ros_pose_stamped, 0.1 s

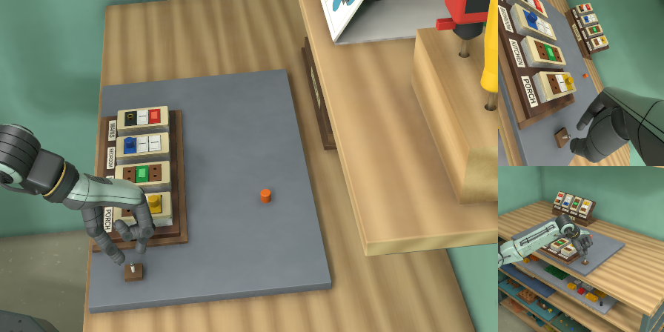R 454 -253 78, 9 -35 -93, 97 25 0, 8, tips 20 37 149, 21 75 150, 8 52 89, -14 48 80. Camera 460 -1171 1071, 16 72 -68, 96 -26 -5
pose: {position: {x: 0.4541, y: -0.2532, z: 0.0781}, orientation: {x: 0.601, y: 0.777, z: -0.112, w: 0.147}}
gripper: {position: 0.0076}
thumb: {thumb_x: 0.0195, thumb_y: 0.0368, thumb_z: 0.1489}
index: {index_x: 0.0208, index_y: 0.0748, index_z: 0.1503}
middle: {middle_x: 0.0084, middle_y: 0.0521, middle_z: 0.0893}
ring: {ring_x: -0.0135, ring_y: 0.0485, ring_z: 0.0797}

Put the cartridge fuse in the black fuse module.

pose: {position: {x: 0.4531, y: -0.2548, z: 0.0736}, orientation: {x: 0.599, y: 0.778, z: -0.116, w: 0.151}}
thumb: {thumb_x: 0.0194, thumb_y: 0.0369, thumb_z: 0.1490}
index: {index_x: 0.0206, index_y: 0.0751, index_z: 0.1505}
middle: {middle_x: 0.0083, middle_y: 0.0522, middle_z: 0.0893}
ring: {ring_x: -0.0135, ring_y: 0.0477, ring_z: 0.0797}
